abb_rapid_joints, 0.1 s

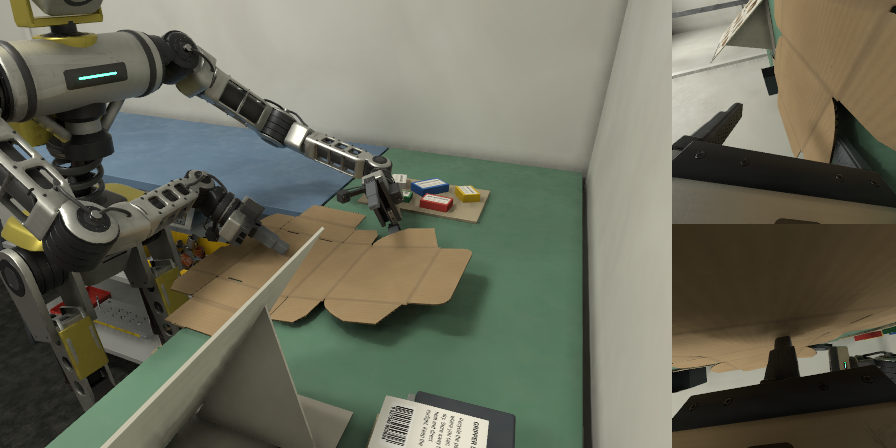R joints 51 -4 -103 96 -6 -81 89, 368 167 18, 75 33 -57, -40 92 1, 0. L joints 26 46 -28 66 136 -56 -31, 549 272 71, 53 -82 -19, 27 38 -89, 110. Torso joints 456. Base. Camera 943 -540 511, -48 76 -44, 85 53 0
T_ROB_R: MoveAbsJ [50.5,-4.0,-103.0,95.6,-5.7,-80.9,88.9], vmax, fine, tool0;
T_ROB_R: g_MoveTo 0.0;
T_ROB_L: MoveAbsJ [25.8,46.3,-28.5,66.2,136.1,-55.6,-30.7], vmax, fine, tool0;
T_ROB_L: g_MoveTo 110.0;
Set_torso [456.4];
Set_base [0.0,0.0,0.0];

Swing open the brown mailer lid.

T_ROB_R: MoveAbsJ [50.2,-3.9,-103.2,94.7,-4.5,-80.4,88.6], vmax, fine, tool0;
T_ROB_L: MoveAbsJ [28.6,40.1,-23.2,53.7,140.3,-72.7,-47.5], vmax, fine, tool0;
T_ROB_L: g_MoveTo 73.4;
Set_base [-0.2,0.0,0.0];
